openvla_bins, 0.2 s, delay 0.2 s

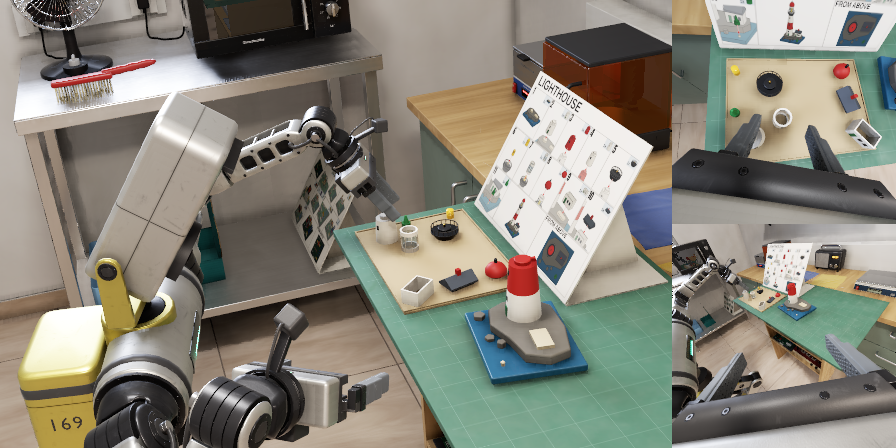R -6 169 1093, 44 -4 90, 90 6 -43, 110. L 106 -35 1850, 66 67 33, -3 46 -89, 62. Base. Camera 927, -10 -88 -46

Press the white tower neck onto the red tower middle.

128 128 128 128 128 128 255 122 129 139 127 119 123 143 128 128 128
